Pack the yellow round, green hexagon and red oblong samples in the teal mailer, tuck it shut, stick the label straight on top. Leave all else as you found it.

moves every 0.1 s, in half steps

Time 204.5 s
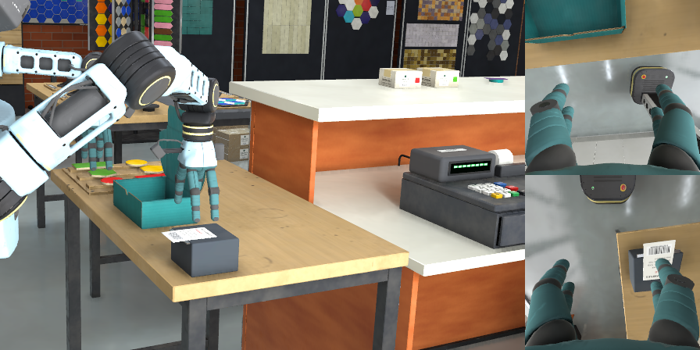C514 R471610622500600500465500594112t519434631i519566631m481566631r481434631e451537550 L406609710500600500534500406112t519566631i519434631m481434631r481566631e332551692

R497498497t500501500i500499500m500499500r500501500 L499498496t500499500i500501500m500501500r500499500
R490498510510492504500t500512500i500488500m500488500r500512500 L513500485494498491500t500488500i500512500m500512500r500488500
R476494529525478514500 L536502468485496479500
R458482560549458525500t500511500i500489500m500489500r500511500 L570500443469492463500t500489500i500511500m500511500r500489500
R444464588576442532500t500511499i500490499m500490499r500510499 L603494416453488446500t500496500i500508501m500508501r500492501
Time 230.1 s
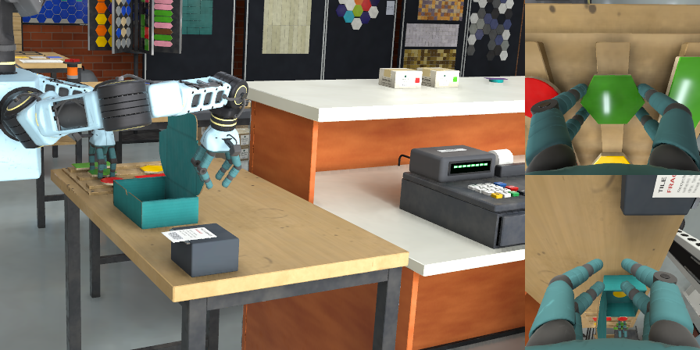C514 R478612689488597523411500454024t519480631i519520631m481520631r481480631e437561616 L387646832499600500455500590064t519540631i519460631m481459631r481541631e312578828

L512432478
L529426449
L548436420e549478510
L559448397e571472512
L565458386
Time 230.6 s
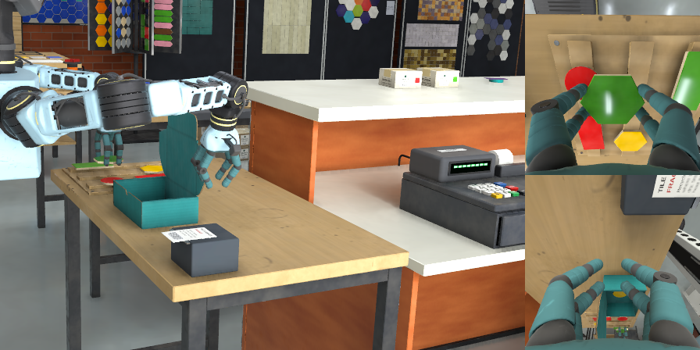C514 R478612689488597523411500454024t519480631i519520631m481520631r481480631e437560616 L395632819500600500455500590064t519540631i519460631m481459631r481541631e318574829

L566464382
L568470381
L569478379
L569486379499500499500e613474487
L571492378e622476476
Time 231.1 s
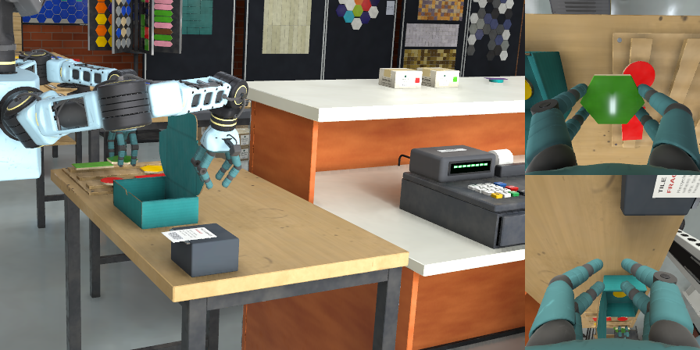C514 R478612689488597523411500454024t519480631i519520631m481520631r481480631e437561616 L410627795499600501455499589064t519540631i519460631m481459631r481541631e339569829

L571496378e623478466
L571500378e624486458
L571502378e618488449
L571502378
L571502378
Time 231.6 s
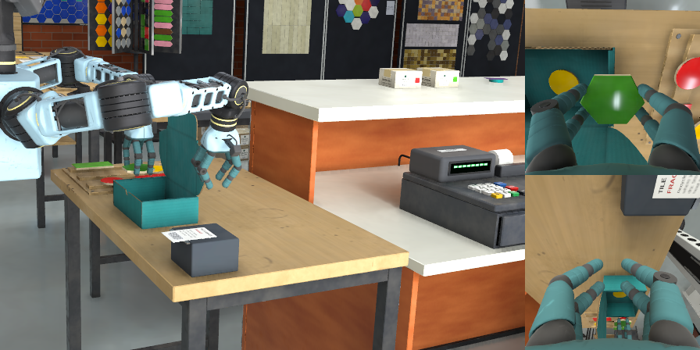C514 R478613689488597523411500454024t519480631i519520631m481520631r481480631e437561616 L424627770499600501455499589064t519540631i519460631m481459631r481541631e364565820

L571500378
L566502385
L558502399e577502424
L543502424e554502441
L525500456e530500465
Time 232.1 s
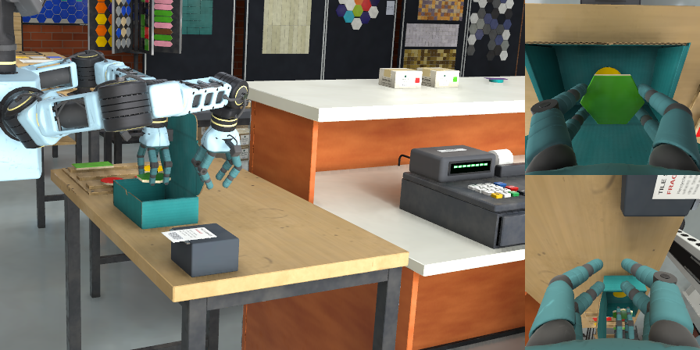C514 R478613688488597523411500454024t519480631i519520631m481520631r481480631e436561616 L436628749499600501455499589064t519540631i519460631m481459631r481541631e382566804

Le511502486
hold
L497498500
hold
L497502500
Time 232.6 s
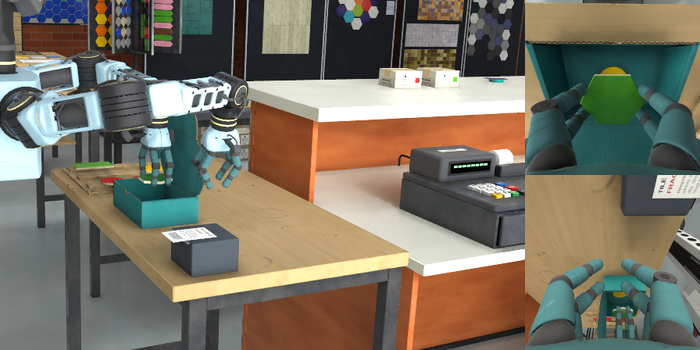C514 R478613689488597523411500454024t519480631i519520631m481520631r481480631e437561616 L437628748500600500455500589064t519540631i519460631m481459631r481541631e384566802

L499528499
L500558500
L500584500
L499596501e510540493
L497586500
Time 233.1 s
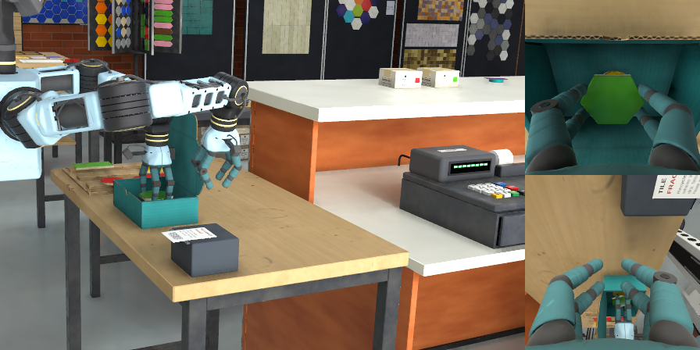C514 R478613689488597523411500454024t519480631i519520631m481520631r481480631e437561616 L438641747499600500455499589064t519540631i519460631m481459631r481541631e385571801

L496566501
L496536501
L497516500
hold
hold
hold
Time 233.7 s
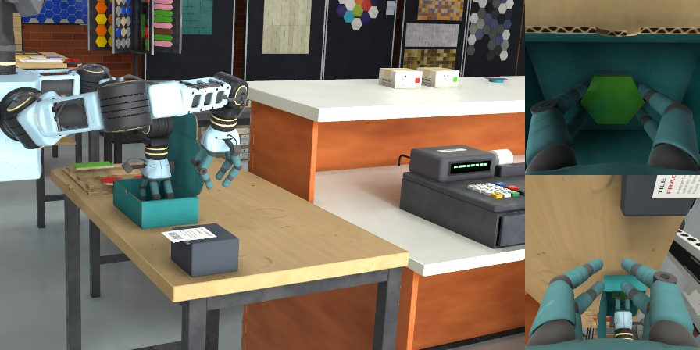C514 R478612688488597523411500454024t519480631i519520631m481520631r481480631e436561616 L438648747500600500455500589064t519540631i519460631m481459631r481541631e386575801

hold
hold
L497500503
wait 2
L496500501t500495500i500508500m500508500r500492500
L496492501t500501500i500501500m500501500r500501500
L496466501t500502500i500498500m500498500r500502500
L497434503t500504500i500496500m500496500r500504500
L494400508t500510500i500489500m500489500r500510500
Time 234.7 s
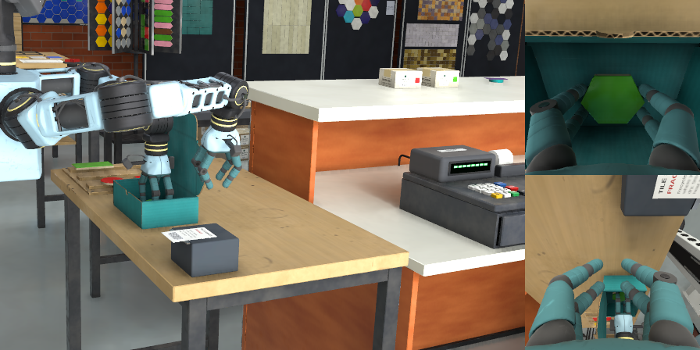C514 R478613689488597523411500454024t519480631i519520631m481520631r481480631e436561616 L437646748500600500455500589068t519542631i519458631m481457631r481543631e385573802

L487384518t500511500i500489500m500489500r500511500
L470400549500498500500t500507500i500493500m500494500r500507500e459454541
L452430580t500502500r500502500e437468562
L439464607t500499500e417480575
L432484619500498500500
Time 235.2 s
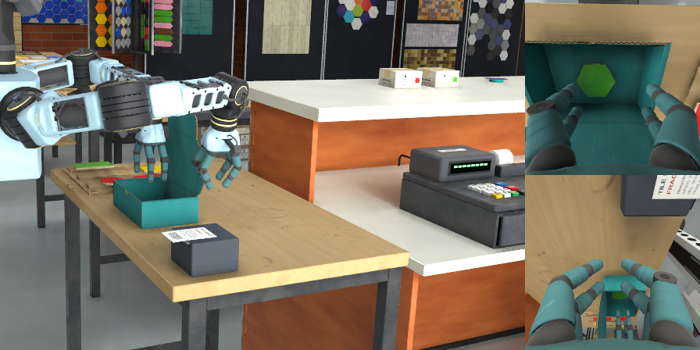C514 R478613688488596523411500454024t519480631i519520631m481520631r481480631e437561616 L433627756500600500455500589088t519552631i519448631m481448631r481552631e376565811

L429496622499496501500
L429498622
L429500622
L431502624501498501500e391510545
L441504628501496501500
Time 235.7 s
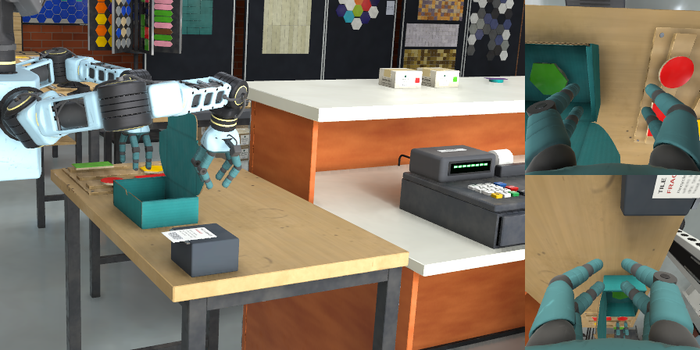C514 R478613689488597523411500454024t519480631i519520631m481520631r481480631e436561616 L418625783501600499453501588087t519552631i519448631m481448631r481552631e353567825

L456504630
L489506631501496501500
L520510629501496501500
L552514622
L569514611501496501500e551502489
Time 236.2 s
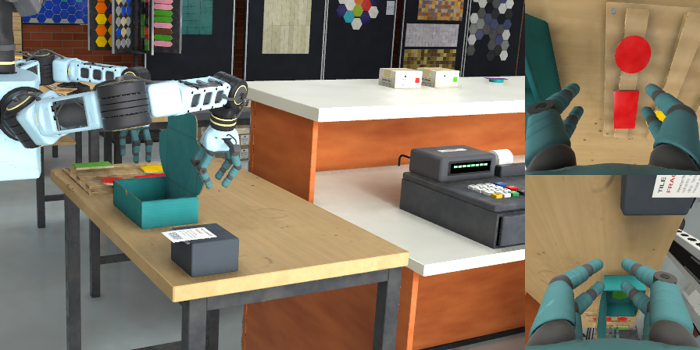C514 R478612689488597523411500454024t519480631i519520631m481520631r481480631e437561616 L417627809500600499451501587087t519552631i519448631m481448631r481552631e343569828

L571512590e558496485
L559510569e555500485
L539506546504498499500
L524504530
L513502516
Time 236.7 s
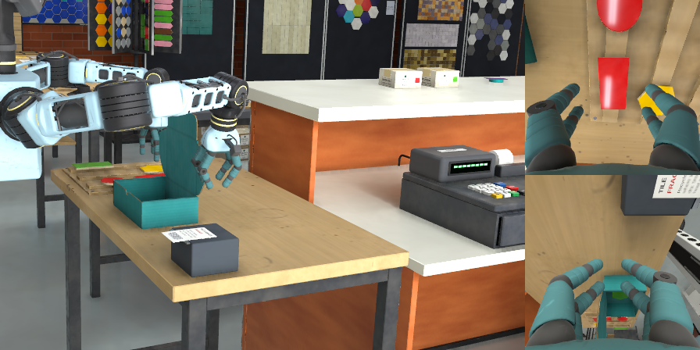C514 R478613689488597523411500454024t519480631i519520631m481520631r481480631e436561616 L429629823499600499449500586087t519552631i519448631m481448631r481552631e352570826

hold
hold
hold
hold
L497524500t500495500i500504500m500505500r500495500
L499548499m500509500r500491500
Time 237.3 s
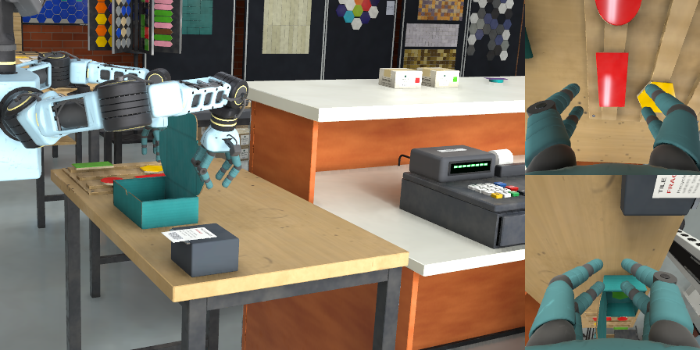C514 R478612689488597523411500454024t519480631i519520631m481520631r481480631e436561616 L430629824500600500449500586086t519551631i519449631m481449631r481551631e353570825

L499570499t500495500i500504500m500504500r500496500
L499574499t500495500i500504500m500504500r500496500
L497570497i500505500m500503500r500496500
L497558497t500497500
L497538497t500498500r500498500
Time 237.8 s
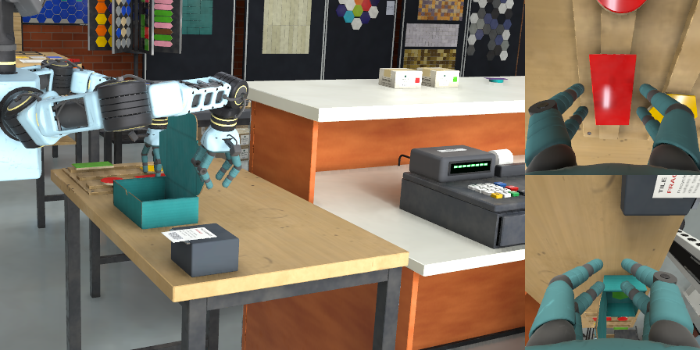C514 R478613689488597523411500454024t519480631i519520631m481520631r481480631e436561616 L430642824500600500449500586073t519544631i519454631m481456631r481544631e354575825

Lt500494500i500508500m500508500r500493500
Lt500498500i500503500m500502500r500498500
L497500500t500501500i500501500m500500499r500500499
Li500498500m500497500
Lr500502500
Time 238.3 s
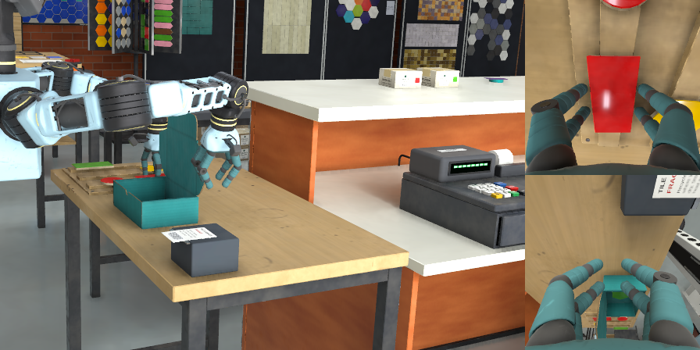C514 R478612689488597523411500454024t519480631i519520631m481520631r481480631e436561616 L430646824500600500449500586067t519542631i519458631m481458631r481542631e354576825

Lt500495500i500505500m500505500r500495500
Li500505500m500505500
hold
Lt500495500i500505500m500505500r500495500
Lt500495500i500505500m500505500r500495500
Lt499500500i500500499m500501500r500499500
Lt500497499i500506499m500506499r500494499
Lt500493499i500512499m500512499r500488499
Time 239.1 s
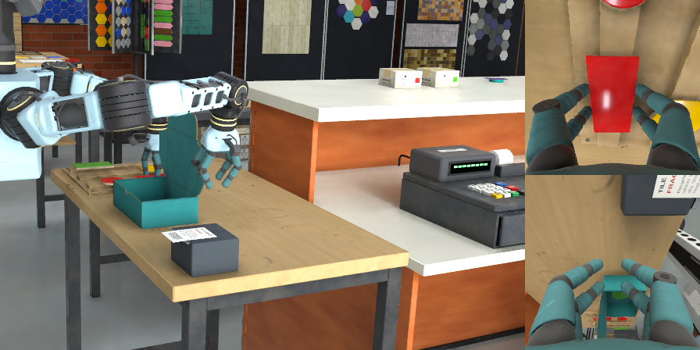C514 R478612689488597523411500454024t519480631i519520631m481520631r481480631e436561616 L430646824500600500449500586057t518536631i519463631m481463631r481536631e354576825

Lt500489499i500517498m500517498r500484498
Lt500490499
L496482499e501486499
L494454497
L480430480
L458422454499502499500
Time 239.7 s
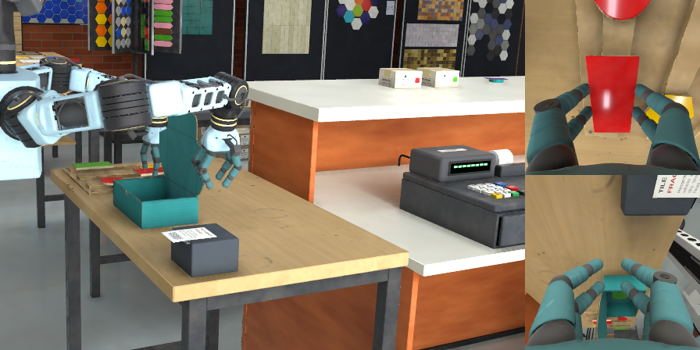C514 R478613689488597523411500454024t519480631i519520631m481520631r481480631e436561616 L428639823500600500449500586055t519535631i519464631m481464631r481535631e353574826

L434430427500504500500
L419442409500506500500
L421454393499506501500
L436462380499506501500e477484503
L466472371e518478493
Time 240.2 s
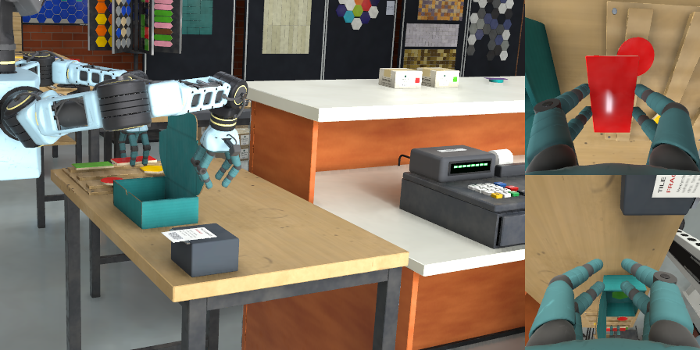C514 R478612689488597523411500454024t519480631i519520631m481520631r481480631e437561616 L415629805501600501452500588055t519535631i519464631m481464631r481535631e342570828

L501482367499504501500
L533490365
L552496368
L562500369499502501500
L565502369e617488439
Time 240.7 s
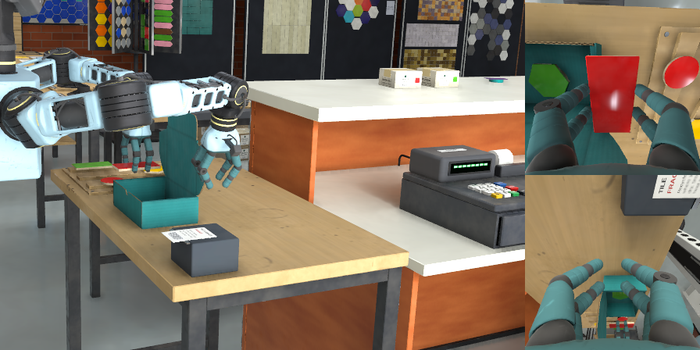C514 R478613689488597523411500454024t519480631i519520631m481520631r481480631e437561616 L422627776500600501454499589055t519535631i519464631m481464631r481535631e358567823

L567500368
L565500369499502499500
L562500378
L556500392
L541500418
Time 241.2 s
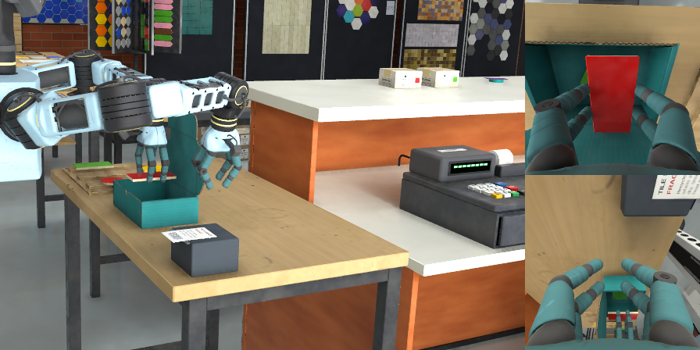C514 R478613688488597523411500454024t519480631i519520631m481520631r481480631e436561616 L435627752499600501454499589055t519535631i519464631m481464631r481535631e380566807

L523500452
hold
L500498494
hold
L497498500499502499500
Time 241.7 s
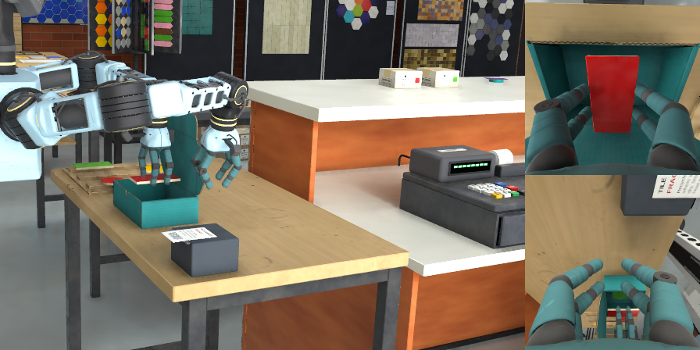C514 R478612689488597523411500454024t519480631i519520631m481520631r481480631e436561616 L437627747500600500455500589055t519535631i519464631m481464631r481535631e384566802

hold
hold
L500524503e504504496
L503550506
L503574506
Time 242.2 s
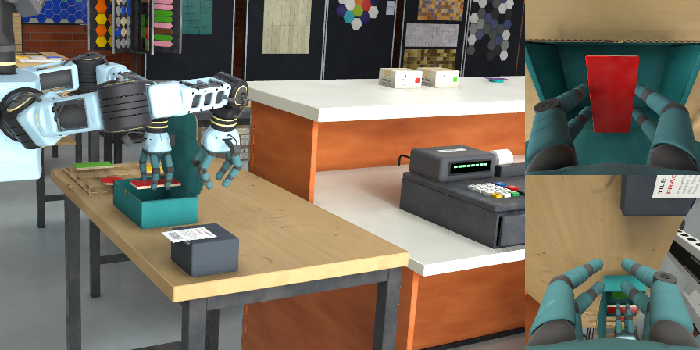C514 R478612688488597523411500454024t519480631i519520631m481520631r481480631e436561616 L438632748500600500455500589055t519535631i519464631m481464631r481535631e384567802

L501582504
L497572503
L496556501
L496532501
hold
